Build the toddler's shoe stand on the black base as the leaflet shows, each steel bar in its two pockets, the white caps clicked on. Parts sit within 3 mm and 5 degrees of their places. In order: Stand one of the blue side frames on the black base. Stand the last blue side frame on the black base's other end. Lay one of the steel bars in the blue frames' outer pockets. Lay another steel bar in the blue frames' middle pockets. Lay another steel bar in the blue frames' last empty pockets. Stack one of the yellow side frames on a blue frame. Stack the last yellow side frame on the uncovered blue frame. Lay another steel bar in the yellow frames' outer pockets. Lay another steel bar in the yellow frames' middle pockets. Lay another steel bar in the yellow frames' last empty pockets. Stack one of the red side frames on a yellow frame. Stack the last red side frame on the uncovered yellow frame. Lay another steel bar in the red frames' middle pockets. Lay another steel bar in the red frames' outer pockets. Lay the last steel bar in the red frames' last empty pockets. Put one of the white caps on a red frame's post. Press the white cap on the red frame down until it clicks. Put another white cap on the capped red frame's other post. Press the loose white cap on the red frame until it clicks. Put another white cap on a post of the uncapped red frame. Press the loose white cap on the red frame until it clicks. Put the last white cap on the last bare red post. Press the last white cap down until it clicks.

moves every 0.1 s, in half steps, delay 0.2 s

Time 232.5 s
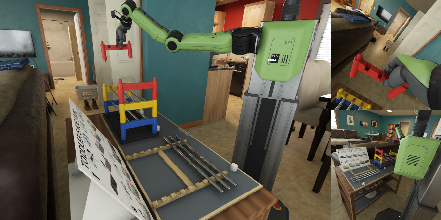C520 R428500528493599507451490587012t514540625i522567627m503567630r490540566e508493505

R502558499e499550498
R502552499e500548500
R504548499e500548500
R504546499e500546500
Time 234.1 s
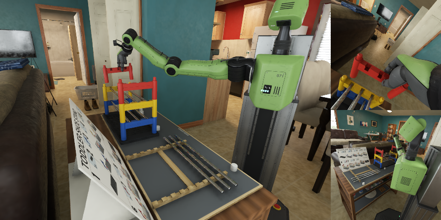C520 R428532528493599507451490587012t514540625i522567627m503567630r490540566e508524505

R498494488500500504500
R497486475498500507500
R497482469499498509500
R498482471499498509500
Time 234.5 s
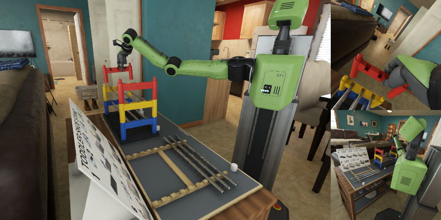C520 R428531526490599507451489587012t514540625i522567627m503567630r490540566e508525505

R499488481
hold
hold
hold
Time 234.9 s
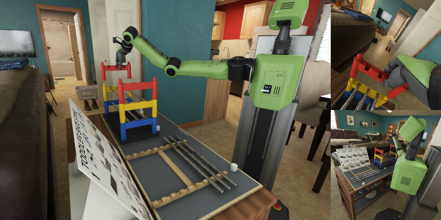C520 R427529522487599507451488586012t514540625i522567627m503567630r490540566e508525504

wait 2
R500500500
R500502500
R500504500e500506500
R502506499e501510502
R502506499e501510502
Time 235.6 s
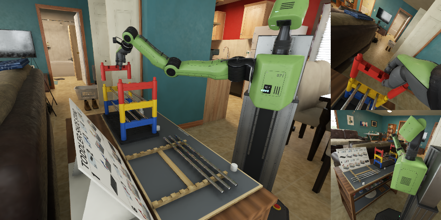C520 R427530522487599506451488586012t514540625i522567627m503567630r490540566e508526504

R502504499e501508502
R500506500e500508500
R500508500e500510500
R500508500e500510500
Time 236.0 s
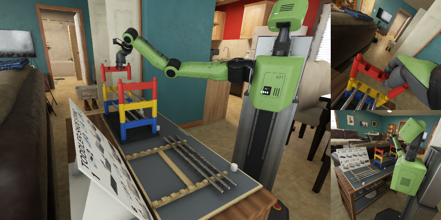C520 R427531522486599507451488586012t514540625i522567627m503567630r490540566e508527504

R502508499e500510500
R502508499e500512500
R502510499e500512500
R500510500e500512500
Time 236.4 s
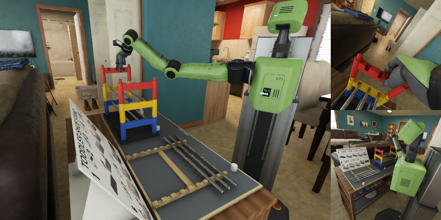C520 R427533522487599506451488586012t514540625i522567627m503567630r490540566e508529504

R500510500e500512500
R502510499e500512500
R502508499e500512500
R500508500e500510500
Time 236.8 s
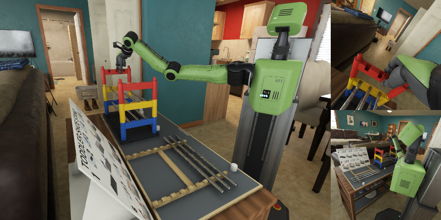C520 R427535522487599506451488586012t514540625i522567627m502567630r490540566e508532504

R500508500e500510500
R502508499e500510500
R502508499e500510500
R500506500e500508500
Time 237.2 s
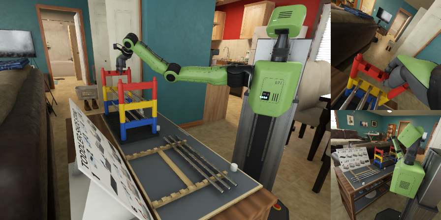C520 R427537522487599507451488586012t514540625i522567627m502567630r490540566e508533504

R500506500e500508500
R502504499e500506500
R502504499
hold
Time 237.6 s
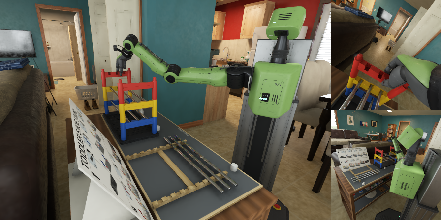C520 R427539522487599507451488586012t514540625i522567627m502567630r490540566e508535504

R500502500
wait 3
Rt499503498i500493498m500494498
Rt500499500i500499500m500499500
Rt500499500i500502500m500502500
Rt500499500i499504500m500504500
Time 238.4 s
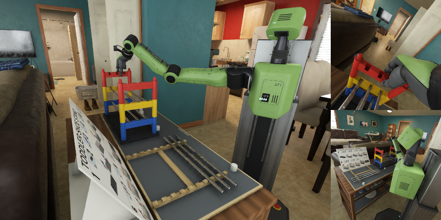C520 R427539522487599507451488586014t513538625i522567627m502567630r490540566e508535504

Rt500498500i499504500m499504500
R500502500t500490499i500506499m500504498
Rt501485500i501508499m502505497
Ri502503499m503502497
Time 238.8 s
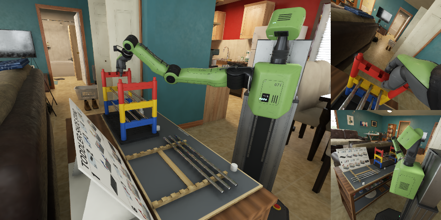C520 R427539522487599507451488586020t513536625i521571627m502571630r490540566e508535504

Ri502497499m503500497
Rt501498499m502498498
hold
Ri500498500m501499500
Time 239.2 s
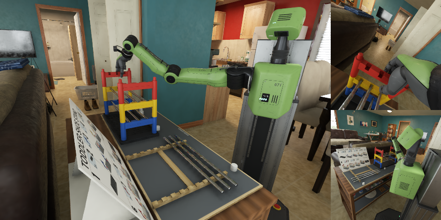C520 R427539522487599507451488586035t514522625i523573626m505573626r490540566e508535504

Ri500499500
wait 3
R502494499
R502482499e500486500
R502464499e500468500
